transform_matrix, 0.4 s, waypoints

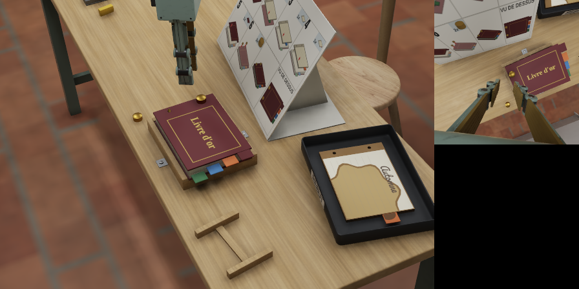R 808 -493 142, 0 0 -100, 53 85 0, 42. Camera 1245 753 1130, -27 -68 -68, -91 41 -5
matrix: -0.846 0.534 -0.003 0.808 0.534 0.846 0.001 -0.493 0.003 -0.001 -1.000 0.142; gripper: 0.042

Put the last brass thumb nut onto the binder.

matrix: -1.000 0.027 0.003 0.833 0.027 1.000 -0.002 -0.528 -0.003 -0.001 -1.000 0.148
